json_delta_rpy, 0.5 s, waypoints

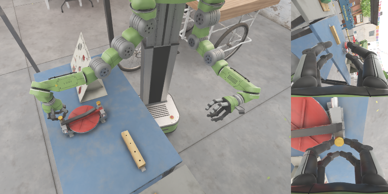R 319 -749 899, -7 -1 -100, 16 -99 0, 20, tips 17 -18 146, 18 18 147, -18 6 142, -18 -6 142. L 575 57 1011, 15 -95 -28, -30 -31 90, 36, tips 18 26 147, 18 -26 147, -18 -26 147, -18 26 147. Base. Camera 949 -434 1768, -59 19 -79, 26 97 4

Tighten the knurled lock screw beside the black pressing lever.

{"right": {"position": {"x": 1.6, "y": -0.4, "z": 0.5}, "rotation": {"roll": -0.1, "pitch": 0.1, "yaw": -0.1}, "grip": 0.27, "thumb": {"thumb_x": 0.4, "thumb_y": -8.2, "thumb_z": 0.3}, "index": {"index_x": 0.0, "index_y": 7.1, "index_z": -0.1}, "middle": {"middle_x": 0.0, "middle_y": 12.2, "middle_z": 2.2}, "ring": {"ring_x": 0.0, "ring_y": -12.2, "ring_z": 2.2}}, "left": {"position": {"x": 0.4, "y": 0.1, "z": -0.3}, "thumb": {"thumb_x": 0.0, "thumb_y": -0.1, "thumb_z": 0.1}, "index": {"index_x": 0.0, "index_y": 0.4, "index_z": 0.2}, "middle": {"middle_x": 0.0, "middle_y": -0.7, "middle_z": 0.1}, "ring": {"ring_x": 0.0, "ring_y": 0.8, "ring_z": 0.1}}, "base": {"forward": 0.2, "left": 0.0, "turn_left": 0.0}}
